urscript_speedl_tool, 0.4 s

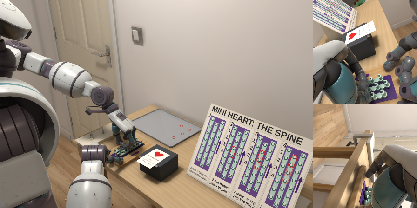R -227 802 1149, 52 62 59, -71 -7 70, 44, tips 13 15 151, 22 103 153, 8 55 93. L -171 790 1194, 2 100 -9, -85 6 53, 0, tips 24 -49 133, 28 -63 135, 9 -56 79. Camera 832, -2 44 90, 100 5 0

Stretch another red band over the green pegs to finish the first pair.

speedl(in_tool([0.000, 0.000, 0.000, 0.00, 0.00, 0.00]), a=5) # right
rq_move(194) # right
set_thumb([-0.002, 0.003, 0.001]) # right
set_index([-0.004, -0.001, 0.000]) # right
set_middle([0.000, 0.000, 0.000]) # right
speedl(in_tool([-0.001, 0.015, -0.003, -0.01, 0.01, 0.00]), a=5) # left
rq_move(255) # left
set_thumb([0.000, 0.000, 0.000]) # left
set_index([0.000, 0.000, 0.000]) # left
set_middle([0.000, 0.000, 0.000]) # left
